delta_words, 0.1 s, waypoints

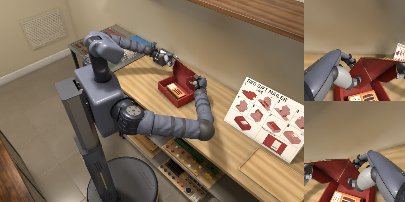R 218 1010 1204, -48 43 77, 84 -2 53, 30, tips 14 24 124, 24 69 125, 6 69 125, -10 40 66, -21 39 60. L 113 1011 1369, 49 42 -76, -85 2 -53, 29, tips 14 -25 125, 23 -69 126, 6 -69 125, -10 -40 66, -21 -39 60. Base. Camera 1975, -3 70 71, 100 5 0

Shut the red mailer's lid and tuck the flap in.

R left 3 away 10 tipleft 1 close 18t502512498i499495499m500495498r500500498l500500497 L right 8 up 1 near 7 tipleft 1 close 21t502484496i500508498m500507498r500500497l500500497 B500500500
